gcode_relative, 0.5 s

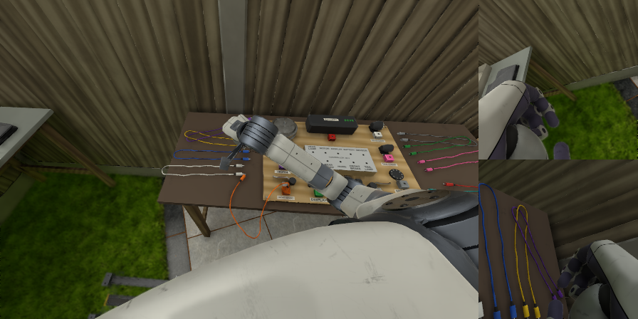R 505 -184 991, 26 -29 -92, 92 37 14, 7, tips 18 31 106, 18 63 108, 6 43 74, -10 40 66, -21 39 60. L 389 467 1138, 1 0 -100, -100 1 -1, 10, tips 17 -29 107, 18 -65 108, 6 -43 74, -10 -40 66, -21 -40 59. Base. Head -22 55. Camera 115 -30 1474, 53 -22 -82, -38 -93 0

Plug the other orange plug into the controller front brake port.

T1 G91 G1 X-0.1 Y-0.2 Z-0.3 A0.0 B0.0 C0.0 S7.0
T2 G91 G1 X0.0 Y0.0 Z0.0 A0.0 B0.0 C0.0 S10.0
M100 (base) -15.0 -30.1 4.0
